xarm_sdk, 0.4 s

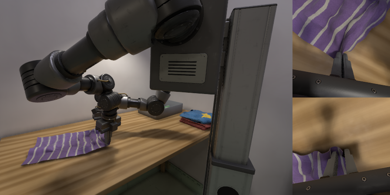R 534 -119 14, 7 -2 -100, -60 -80 -3, 17. L 394 24 39, 18 -10 -98, -29 -96 5, 2. Base. Camera -4 560 391, 35 -92 -21, -93 -36 2
right.set_servo_cartesian([533.6, -118.9, 13.6, -178.3, -3.9, -37.0])
right.set_gripper_position(134)
left.set_servo_cartesian([393.9, 23.9, 39.3, 177.1, -11.7, -16.3])
left.set_gripper_position(18)
base.move(0.0, 0.0, 0.0)

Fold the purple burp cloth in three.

right.set_servo_cartesian([533.0, -119.5, 10.4, -178.3, -3.9, -37.0])
right.set_gripper_position(111)
left.set_servo_cartesian([394.2, 23.6, 39.2, 177.1, -11.6, -16.3])
left.set_gripper_position(0)
